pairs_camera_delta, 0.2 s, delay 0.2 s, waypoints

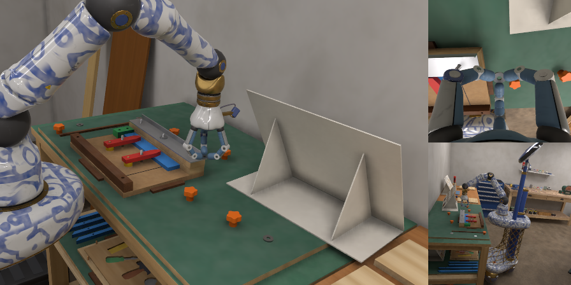R -25 40 1161, -7 92 37, 10 38 -92, 17, tips 0 -17 132, 14 8 133, -14 8 133. Base. Camera 593, 8 -92 -39

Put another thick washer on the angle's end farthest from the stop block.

position x=-32 y=-16 z=+34 rotation rx=+0.8 ry=-0.3 rz=+0.7 grip=-14 thumb thumb_x=+0 thumb_y=+3 thumb_z=-2 index index_x=-8 index_y=-2 index_z=-4 middle middle_x=+8 middle_y=-3 middle_z=-4 | base forward=+0 left=+1 turn_left=+0.0
